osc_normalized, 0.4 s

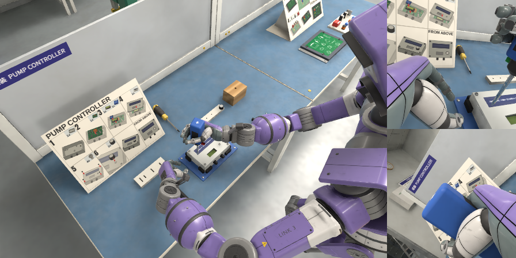R 552 186 239, 37 93 -3, 93 -37 2, 6, tips 15 30 123, 21 58 124, 5 44 120, -12 52 120. L 540 236 107, -12 -70 -71, -99 17 0, 13, tips 15 -27 124, 15 -67 125, 6 -43 75, -10 -40 66. Base. Camera 214 596 1006, 35 -48 -80, -82 -57 -2

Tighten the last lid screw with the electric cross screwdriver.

[-0.218, 0.031, -0.042, -0.003, 0.009, -0.093, 1.00, 0.000, 0.000, 0.000, 0.000, 0.000, 0.000, 0.000, 0.000, 0.000, 0.000, 0.000, 0.000, 0.000, 0.000, 0.000, 0.000, 0.000, 0.000, 0.73, 0.000, 0.000, 0.000, 0.000, 0.000, 0.000, 0.000, 0.000, 0.000, 0.000, 0.000, 0.000, 0.000, 0.000, 0.000]
